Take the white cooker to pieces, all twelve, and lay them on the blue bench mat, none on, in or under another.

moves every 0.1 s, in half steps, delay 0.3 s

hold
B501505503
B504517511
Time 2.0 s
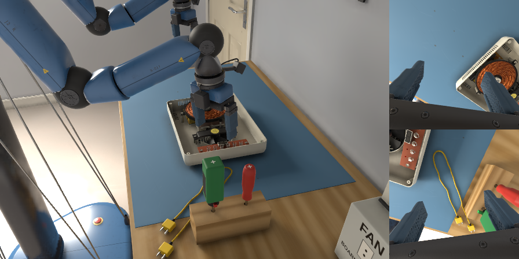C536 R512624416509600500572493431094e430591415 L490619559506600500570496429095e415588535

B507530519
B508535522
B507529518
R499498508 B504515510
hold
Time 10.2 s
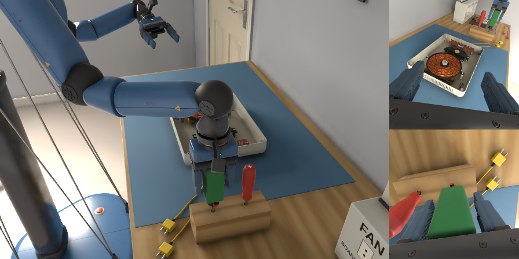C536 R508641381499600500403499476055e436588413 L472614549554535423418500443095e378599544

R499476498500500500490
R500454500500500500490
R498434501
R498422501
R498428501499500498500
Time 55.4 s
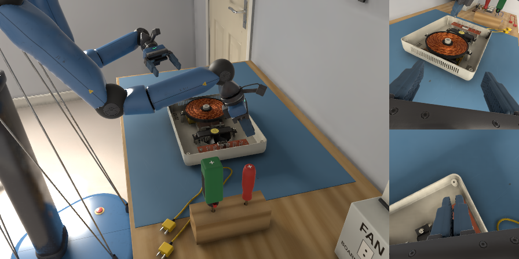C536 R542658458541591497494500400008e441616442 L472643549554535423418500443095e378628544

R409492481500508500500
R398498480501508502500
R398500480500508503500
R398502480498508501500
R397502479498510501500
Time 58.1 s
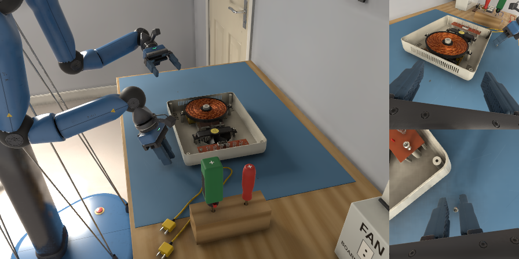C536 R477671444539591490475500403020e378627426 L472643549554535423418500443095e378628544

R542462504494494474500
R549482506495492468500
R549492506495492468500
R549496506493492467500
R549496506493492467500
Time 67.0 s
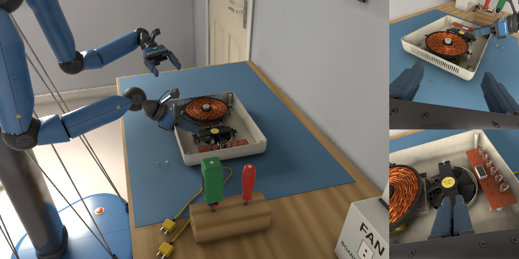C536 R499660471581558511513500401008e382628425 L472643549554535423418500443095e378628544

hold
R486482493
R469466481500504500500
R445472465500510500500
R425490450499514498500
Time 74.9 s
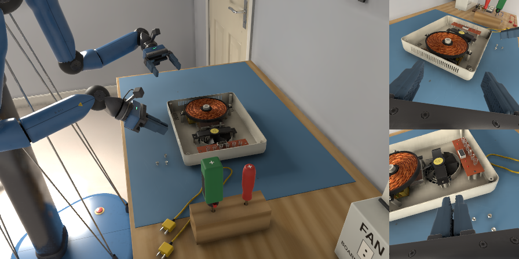C536 R472656461581557508510500400008e363619406 L471643549554535423418500443095e378628544

R498534501500500500515
R498518501
hold
hold
hold
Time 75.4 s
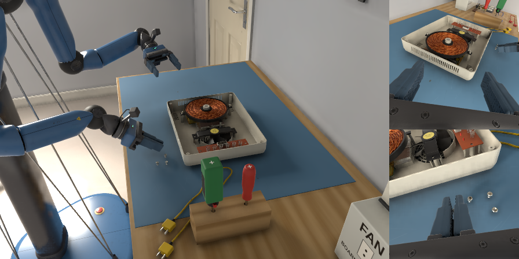C536 R469671460582557508510500400008e364619403 L472643549554535423418500443095e378628544

hold
hold
hold
R499470498
R501440502
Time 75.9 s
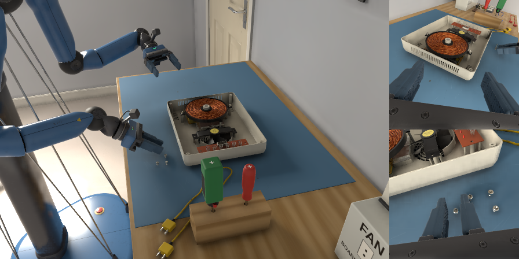C536 R469672461581557508510500400023e364619404 L472643549554535423418500443095e378628544

R505418512
R513414528498498501500
R530440558500494500500
R543474587500490500500
R549492600500490500500
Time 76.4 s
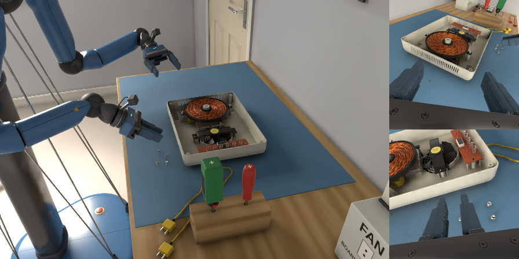C536 R470658462581558508510500400023e363618402 L471643549554535423418500443095e378628544

R547498601500490500500
R546500600500490500500
R543502594500490500500
R533508574500492500500
R522512552
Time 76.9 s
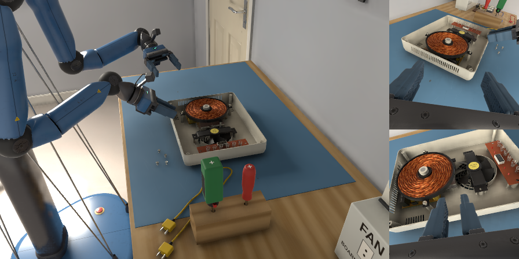C536 R481653487580558515518500402023e380626415 L472643549554535423418500443095e378628544

R510508525
R502502506
hold
hold
hold
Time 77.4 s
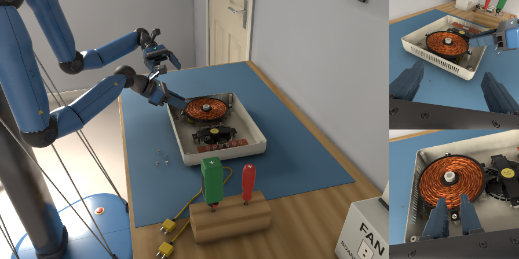C536 R488655502580558518523500403023e392629428 L472643549554535423418500443095e378628544

R499516506500498500500
R500530510
R499530506
R498522501
R498512501
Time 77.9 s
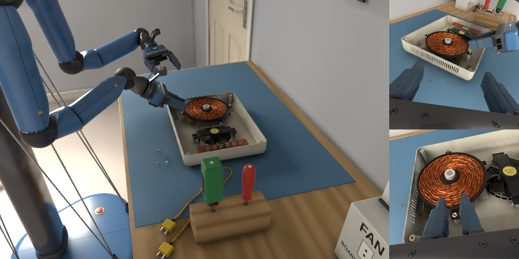C536 R488656502580558519523500403023e392629428 L471643549554535423418500443095e378628544

hold
R500500500
R500500500500500500477
hold
hold
hold
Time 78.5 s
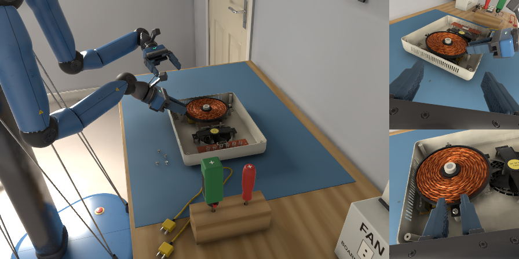C536 R488661503580557519523500403023e392629428 L472643549554535423418500443095e378628544

hold
hold
R499496498
R499484498
R500472500
R500466500
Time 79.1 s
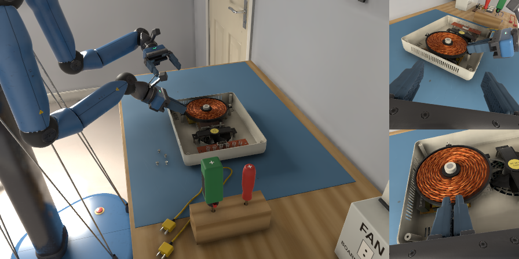C536 R488661503580557519524500403008e392629428 L472643549554535423418500443095e378628544

R500468500
R500480500
hold
hold
hold
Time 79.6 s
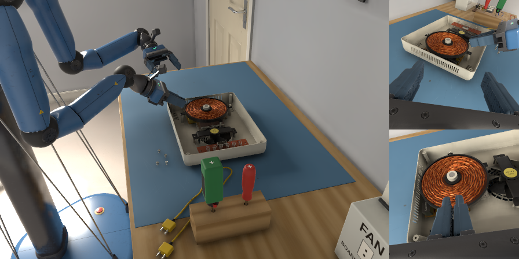C536 R488654503580557519524500403008e392629429 L472643549554535423418500443095e378628544

R490498475
R477498447
R465498423500502500500
R459498409
R457500403502502499500
R459510407502504499500
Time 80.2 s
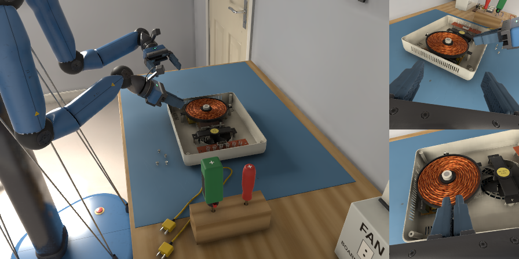C536 R485653498579558519524500403008e389628424 L472643549554535423418500443095e378628544

R466532421499504498500
R474554444
R486566470
R495566491
R500552500
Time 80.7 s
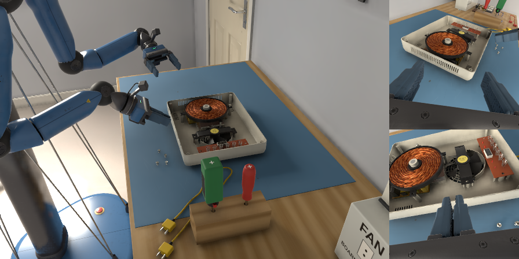C536 R475656473580557518521500402008e370622408 L471643549554535423418500443095e378628544

R500534500500500500515
R500516500
hold
hold
hold
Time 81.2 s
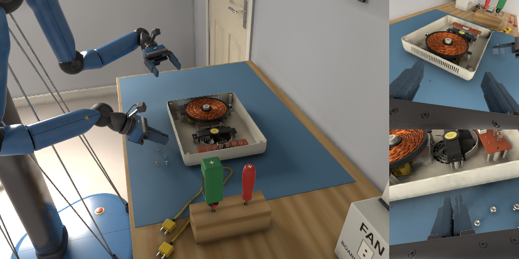C536 R473671469580557517521500402008e367621407 L472643549554535423418500443095e378628544

R500500500
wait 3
R500474500
R501444502
R507422505
R519416513500500503500
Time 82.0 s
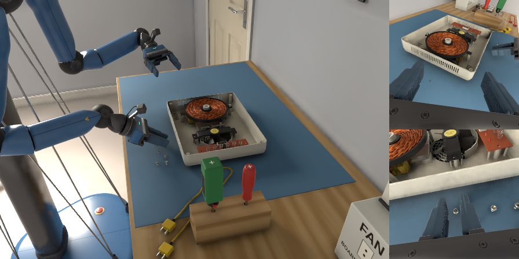C536 R473672469580557517521500402023e367621407 L472643549554535423418500443095e378628544

R547438532499500506500
R571468548499500506500
R583490556498498507500
R585498559498498507500
R585500559498500507500
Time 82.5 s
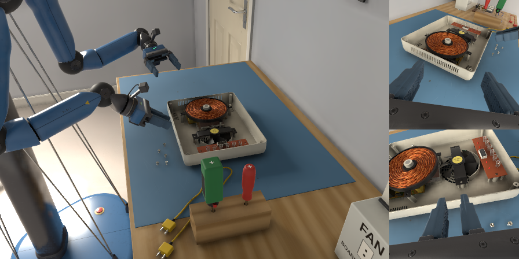C536 R478654473579559517521500402023e370623411 L471643549554535423418501443095e378628544

R582500559499500506500
R581500558499498506500
R583500556498498507500
R584500558498498507500
R582500559499498506500
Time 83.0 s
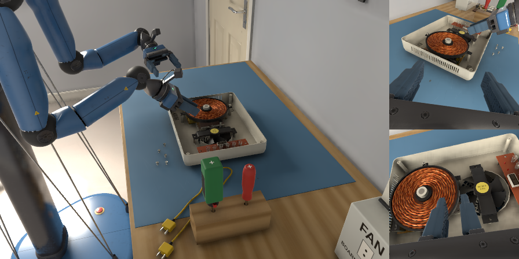C536 R499653488576563517522500402023e394629431 L472643549554535423418500443095e378628544

R581500558499500506500
R576502554499500506500
R560508541
R540512527500500503500
R519508513
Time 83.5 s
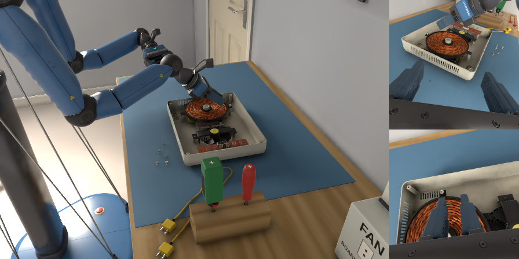C536 R524653506571568516523500403023e418624449 L472643549554535423418500443095e378628544

hold
hold
hold
R498514504500498500500
R499530508
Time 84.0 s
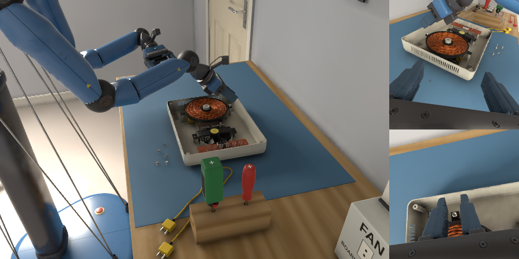C536 R534655513569570516523500403023e428619456 L472643549554535423418500443095e378628544

R498530507
R498522501
R497512500502500499500
hold
hold
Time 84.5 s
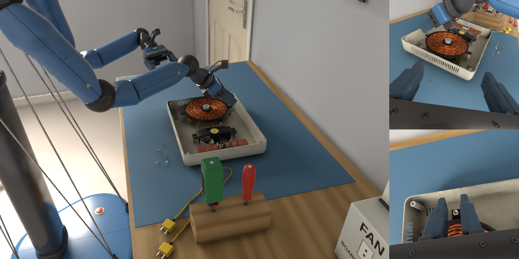C536 R533660514569570517524500403023e428619456 L472643549554535423418500443095e378628544

R500498500500500500477
hold
hold
R500500500
hold
hold
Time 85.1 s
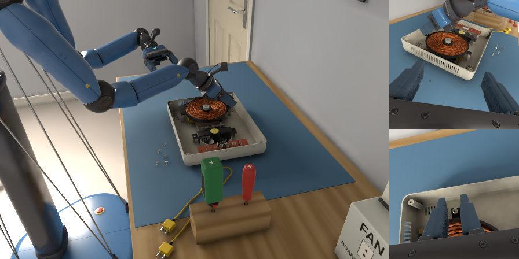C536 R533661514570570517524500403023e428619456 L472643549554535423418500443095e378628544

R500496500
R500486500
R500472500
R500466500
R500466500
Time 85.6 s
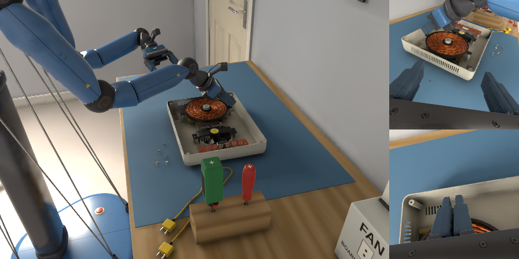C536 R533661514570570517524500403008e428619456 L472643549554535423418500443095e378628544

R500480500
R500494500
hold
hold
R476494486
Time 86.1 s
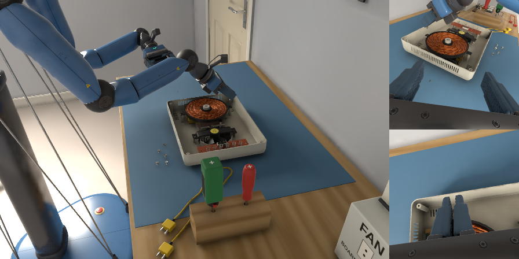C536 R533654514570570517524500403008e428619456 L472643549554535423418500443095e378628544

R450490474
R427492462
R411496452 L502498496500500500460
R406500448 L516502479503494503460
R406500448 L534506459505488506460
R406500448 L551508440509484508500
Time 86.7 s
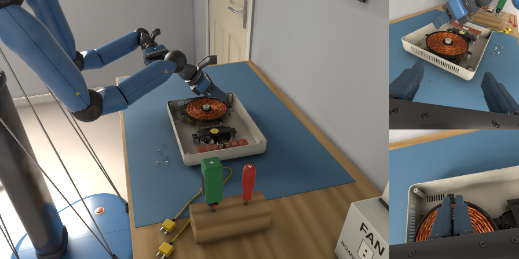C536 R521653507570570517524501403008e420623450 L472643549554535423418500443095e378628544

R404502447 L564510429510480510460
R404502447 L569510423510476510472
R406502448 L567510421510476510500
R406504448497500500500 L566510423510476510500
R407512450 L567510424510476510500
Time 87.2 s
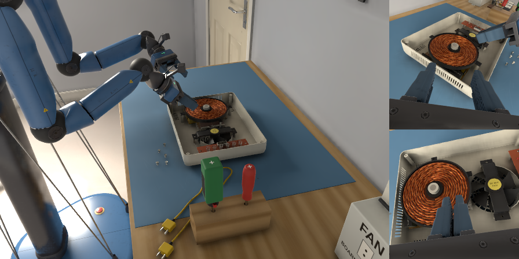C536 R498653494570570517524500403008e397629433 L483645537560542432425499434059e377628540

R422534458 L567510424508478509500
R442556467 L564510429508480509500
R469568481 L550514444507486505500
R491568495 L535514461504492502500
R498554501 L519510482
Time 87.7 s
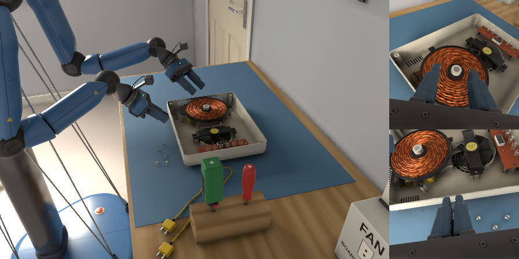C536 R472658480570569516524499403008e377625413 L503649514568555451442499418046e383628538

R498536501500500500515 L506502495
R498518501
hold
hold
hold
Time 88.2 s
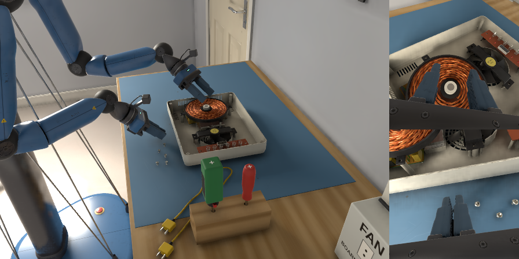C536 R469672478570570516524499403008e374624409 L510651507569557457447500415046e390626535

hold
R500480500 L500514503498500501500
R500456500 L500526503
R500440500 L500530500
R500434500 L499532498
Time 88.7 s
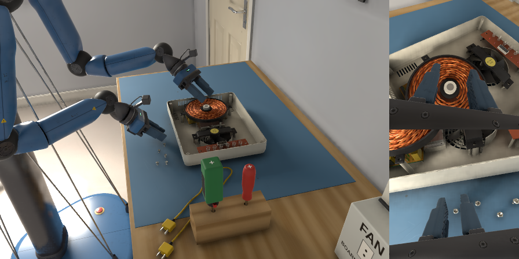C536 R469672478570570516524499403023e374624409 L510651506569557457447500415046e389626535

R500442500 L499526498
R500458500 L500516500
R500478500 L500508500
hold
L500500500
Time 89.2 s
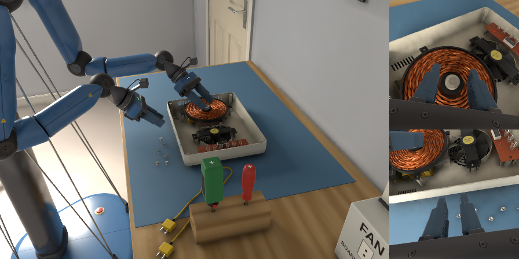C536 R469656478570570517524499403023e374624409 L510659507569557456447499415046e389627536

L500500500500500500460
L500500500500500500460
L500498500500500500460
hold
L500500500500500500462
hold
L500498500
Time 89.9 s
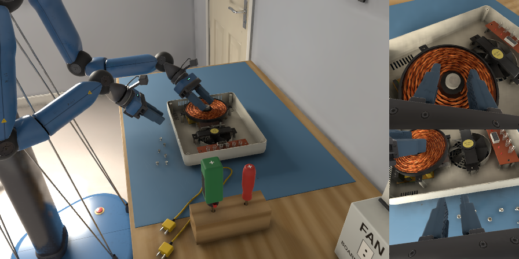C536 R469655478570570516524499403023e375624410 L510660507569557456447500415039e389627536

L500486500
L500472500
L500462500
L498460501
L498474501
